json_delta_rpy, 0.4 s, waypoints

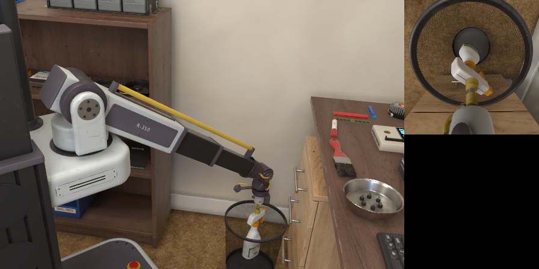R 731 -33 324, 0 0 -100, 54 84 0, 0. Camera -267 -952 1393, 53 70 -47, 81 -59 4

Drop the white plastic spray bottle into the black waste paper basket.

{"arm": {"position": {"x": -0.2, "y": -0.6, "z": -34.7}, "rotation": {"roll": 0.0, "pitch": 0.1, "yaw": 0.0}}}
